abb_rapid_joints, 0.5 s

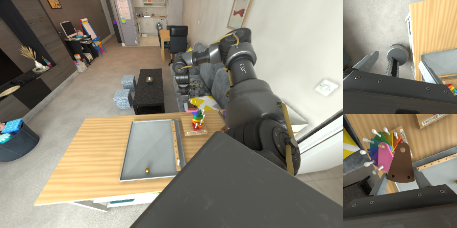R joints 118 57 -140 94 -74 12 -100, 453 -542 254, -13 -11 -99, -66 75 0, 67. L joints 138 40 -125 120 -71 29 -170, 451 299 429, 0 0 -100, 44 -90 0, 110. Torso joints 916. Base. Head -45 45. Camera 108 -58 754, 50 -50 -71, -71 -71 0
T_ROB_R: MoveAbsJ [118.4,57.1,-139.6,94.0,-73.7,11.8,-100.0], vmax, fine, tool0;
T_ROB_R: g_MoveTo 66.8;
T_ROB_L: MoveAbsJ [137.6,39.7,-125.2,119.7,-70.7,29.5,-169.8], vmax, fine, tool0;
T_ROB_L: g_MoveTo 110.0;
Set_torso [916.0];
Set_base [0.0,0.0,0.0];
Set_head [-45.0,44.9];

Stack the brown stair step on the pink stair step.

T_ROB_R: MoveAbsJ [122.7,64.2,-140.5,101.1,-73.6,1.5,-143.8], vmax, fine, tool0;
T_ROB_R: g_MoveTo 51.4;
T_ROB_L: MoveAbsJ [137.5,39.8,-125.3,119.6,-70.7,29.4,-170.0], vmax, fine, tool0;
